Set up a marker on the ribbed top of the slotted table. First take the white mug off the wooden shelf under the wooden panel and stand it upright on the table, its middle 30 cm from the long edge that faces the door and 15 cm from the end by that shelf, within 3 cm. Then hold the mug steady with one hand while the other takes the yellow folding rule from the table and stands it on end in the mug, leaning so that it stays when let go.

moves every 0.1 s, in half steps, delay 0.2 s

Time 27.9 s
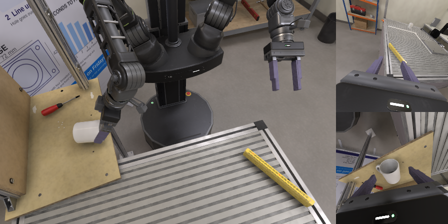C555 R432646338443582499507503400110e441560411 L590628356500549413400493496060e585560492

R491498505508500512500e543502490
R497498503504500506500
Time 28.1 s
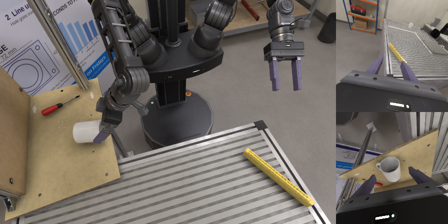C555 R431646338438579502507508401110e447560410 L590628356500549413400493496060e585560492

hold
hold
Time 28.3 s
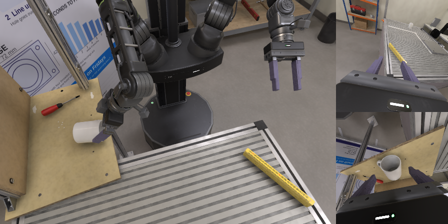C555 R431646338434575504507512401110e452560409 L590628356500549413400493496060e585560492

R497502503
R488514502
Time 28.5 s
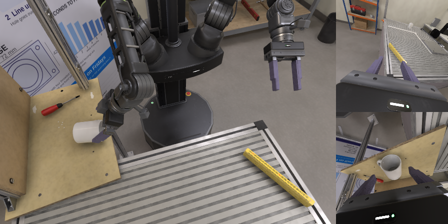C555 R431646338434575505506512401110e453560409 L590628356500549413400493496060e585560493

R478526502e508502497
R466538503e509502495
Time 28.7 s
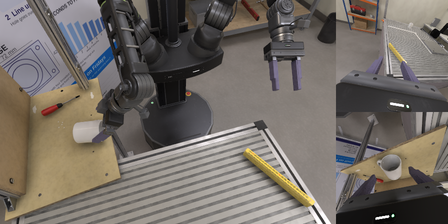C555 R430646338434575505506512401110e453560409 L590628356500549413400493496060e585560493

R462544504
R461544506
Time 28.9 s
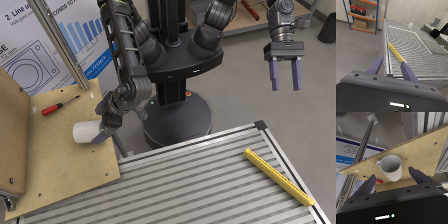C555 R429648338434575505506512401110e454560408 L590628356500549413400493496060e585560492

R465538505
R473528502499498497500
